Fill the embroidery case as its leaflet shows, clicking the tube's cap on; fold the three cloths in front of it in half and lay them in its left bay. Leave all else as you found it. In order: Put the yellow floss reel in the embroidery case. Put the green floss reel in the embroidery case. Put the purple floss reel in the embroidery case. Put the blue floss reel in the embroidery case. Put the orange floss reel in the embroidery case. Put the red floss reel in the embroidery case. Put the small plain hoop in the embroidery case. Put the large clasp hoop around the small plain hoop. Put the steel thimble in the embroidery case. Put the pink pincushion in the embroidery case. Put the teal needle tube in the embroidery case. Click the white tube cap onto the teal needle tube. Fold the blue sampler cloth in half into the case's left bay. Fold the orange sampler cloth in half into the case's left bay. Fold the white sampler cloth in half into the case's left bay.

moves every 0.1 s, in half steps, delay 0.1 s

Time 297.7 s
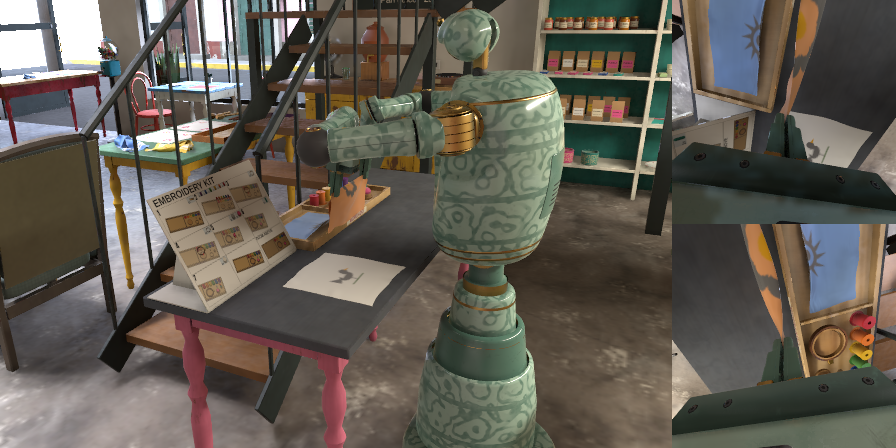C520 R519627711487599507411486544002e578575759 L496627665487599506588515455002e488574590

R429500530505500512500 L429502530507500513500
R429502530507500513500 L431502531507500513500
R431504531507500513500 L433504531507500513500
R431504533507500513500 L431504531507500513500
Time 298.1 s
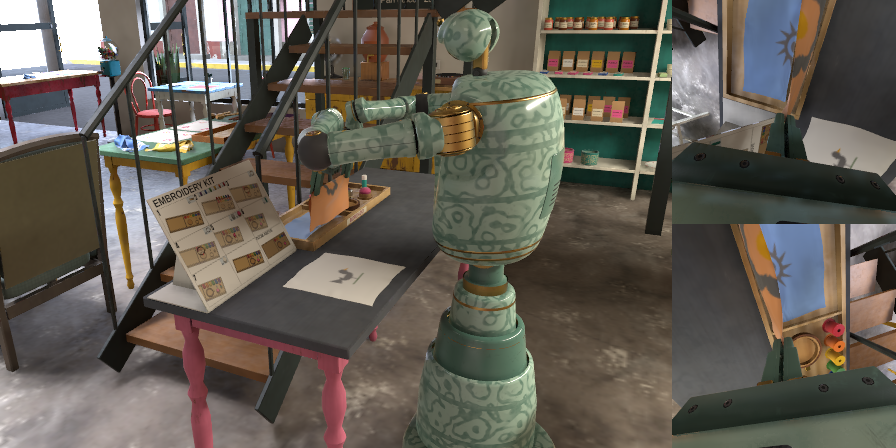C520 R504627717480597510413477543002e574578756 L481627671479597511587523456002e489577592

R431506533505500512500 L433506533507500513500
R433508535507500515500 L433508533507500513500
R433510535507500515500 L433510535507500513500
R433510533507500513500 L433510535507500513500
